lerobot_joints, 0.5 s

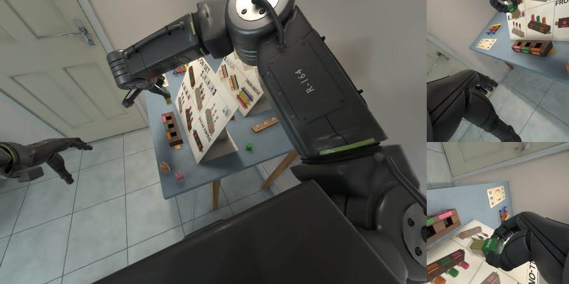R joints 116 4 -122 82 72 -75 59, 611 -34 209, 11 -55 -83, 98 20 0, 19, tips 12 23 105, 21 55 105, 6 54 106, -9 36 47, -18 35 43. L joints 114 81 -108 137 72 -62 42, 422 242 191, 0 0 -100, -94 34 0, 81, tips 13 10 103, 18 -89 104, 3 -90 105, -11 -90 102, -24 -88 86. Torso joints 720. Base. Camera 121 -25 539, 53 -22 -82, -38 -92 0
{"right_j1.pos": 116.3, "right_j2.pos": 3.7, "right_j3.pos": -122.1, "right_j4.pos": 82.1, "right_j5.pos": 71.8, "right_j6.pos": -74.5, "right_j7.pos": 58.5, "right_grip.pos": 24, "right_thumb_x.pos": 12.2, "right_thumb_y.pos": 22.6, "right_thumb_z.pos": 104.6, "right_index_x.pos": 20.5, "right_index_y.pos": 54.6, "right_index_z.pos": 105.1, "right_middle_x.pos": 6.0, "right_middle_y.pos": 54.1, "right_middle_z.pos": 105.5, "right_ring_x.pos": -8.9, "right_ring_y.pos": 36.0, "right_ring_z.pos": 46.9, "right_little_x.pos": -18.4, "right_little_y.pos": 35.4, "right_little_z.pos": 42.8, "left_j1.pos": 113.6, "left_j2.pos": 80.8, "left_j3.pos": -108.3, "left_j4.pos": 137.0, "left_j5.pos": 72.4, "left_j6.pos": -61.7, "left_j7.pos": 41.9, "left_grip.pos": 100, "left_thumb_x.pos": 12.6, "left_thumb_y.pos": 10.3, "left_thumb_z.pos": 103.3, "left_index_x.pos": 17.7, "left_index_y.pos": -89.0, "left_index_z.pos": 104.3, "left_middle_x.pos": 3.3, "left_middle_y.pos": -89.5, "left_middle_z.pos": 105.2, "left_ring_x.pos": -10.5, "left_ring_y.pos": -90.1, "left_ring_z.pos": 102.1, "left_little_x.pos": -23.6, "left_little_y.pos": -87.9, "left_little_z.pos": 85.7, "t1.pos": 719.6, "forward.pos": 0.0, "left.pos": 0.0, "turn_left.pos": 0.0}

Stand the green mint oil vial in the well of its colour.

{"right_j1.pos": 97.8, "right_j2.pos": -4.9, "right_j3.pos": -121.1, "right_j4.pos": 67.4, "right_j5.pos": 62.7, "right_j6.pos": -80.6, "right_j7.pos": 67.5, "right_grip.pos": 6, "right_thumb_x.pos": 13.2, "right_thumb_y.pos": 36.6, "right_thumb_z.pos": 100.6, "right_index_x.pos": 19.1, "right_index_y.pos": 49.2, "right_index_z.pos": 103.4, "right_middle_x.pos": 5.0, "right_middle_y.pos": 44.1, "right_middle_z.pos": 100.5, "right_ring_x.pos": -9.0, "right_ring_y.pos": 36.3, "right_ring_z.pos": 46.8, "right_little_x.pos": -18.1, "right_little_y.pos": 35.4, "right_little_z.pos": 42.8, "left_j1.pos": 113.6, "left_j2.pos": 80.9, "left_j3.pos": -108.4, "left_j4.pos": 137.1, "left_j5.pos": 72.2, "left_j6.pos": -61.6, "left_j7.pos": 42.0, "left_grip.pos": 100, "left_thumb_x.pos": 12.6, "left_thumb_y.pos": 10.3, "left_thumb_z.pos": 103.3, "left_index_x.pos": 17.8, "left_index_y.pos": -89.0, "left_index_z.pos": 104.3, "left_middle_x.pos": 3.3, "left_middle_y.pos": -89.5, "left_middle_z.pos": 105.2, "left_ring_x.pos": -10.6, "left_ring_y.pos": -90.1, "left_ring_z.pos": 102.1, "left_little_x.pos": -23.6, "left_little_y.pos": -87.9, "left_little_z.pos": 85.7, "t1.pos": 720.4, "forward.pos": 0.0, "left.pos": 0.0, "turn_left.pos": 0.0}
